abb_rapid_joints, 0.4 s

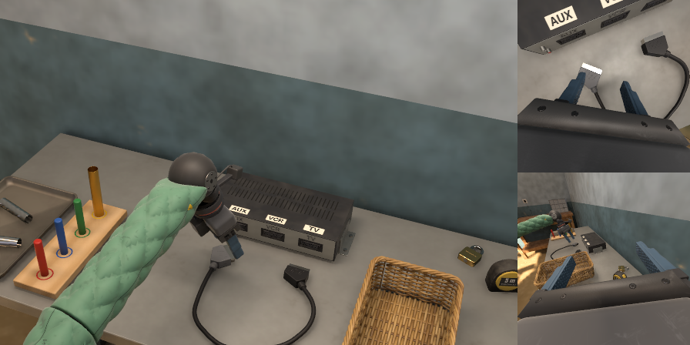R joints 57 42 -47 116 -95 31 -17, 770 -8 294, 39 92 -7, 91 -38 15, 110. L joints 26 74 -15 95 -95 84 -25, 731 680 76, 29 -21 -93, -56 -83 0, 64. Torso joints 554. Camera -183 301 976, 76 27 -59, 35 -94 3
T_ROB_R: MoveAbsJ [57.4,41.8,-47.5,116.4,-95.5,31.1,-17.2], vmax, fine, tool0;
T_ROB_R: g_MoveTo 110.0;
T_ROB_L: MoveAbsJ [26.3,73.7,-15.0,94.5,-95.0,83.7,-25.2], vmax, fine, tool0;
T_ROB_L: g_MoveTo 63.8;
Set_torso [553.7];

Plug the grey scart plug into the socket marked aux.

T_ROB_R: MoveAbsJ [57.3,41.8,-47.4,116.5,-95.4,31.1,-17.2], vmax, fine, tool0;
T_ROB_L: MoveAbsJ [28.3,72.6,-15.8,87.7,-92.1,86.3,-41.6], vmax, fine, tool0;
